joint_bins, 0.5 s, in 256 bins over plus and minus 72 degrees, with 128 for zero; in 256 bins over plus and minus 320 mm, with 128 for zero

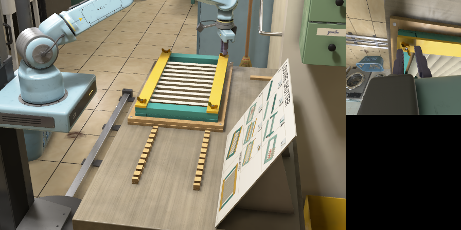R joints -39 62 -23 49 -3 86 -23, 649 358 86, -1 1 -100, 34 -94 -1, 22. Torso joints 513. Base. Camera 752 -1459 773, -14 87 -47, 99 16 0

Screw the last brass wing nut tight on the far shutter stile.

127 115 127 138 124 132 125 255 128 128 128 128
